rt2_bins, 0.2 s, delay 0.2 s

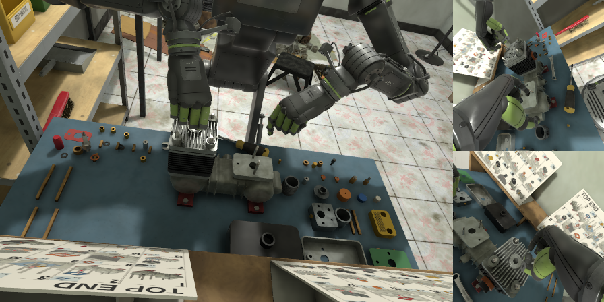R 449 -151 235, 3 1 -100, 94 33 4, 0, tips 18 36 103, 19 58 104, 6 44 73, -10 41 65, -21 39 58. L 371 73 182, -1 0 -100, -31 95 0, 39, tips 15 -10 124, 15 -84 125, 7 -43 74, -10 -40 66, -21 -39 60. Base. Camera 892 -154 662, -66 13 -74, -1 98 18

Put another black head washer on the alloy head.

0 112 97 127 127 130 125 249 127 128 129 127 131 129 128 128 128 128 128 129 128 128 128 128 128 128 128 128 128 151 128 128 128 128 128 128 128 128 128 128 128 128 128 128 128 128 128 128
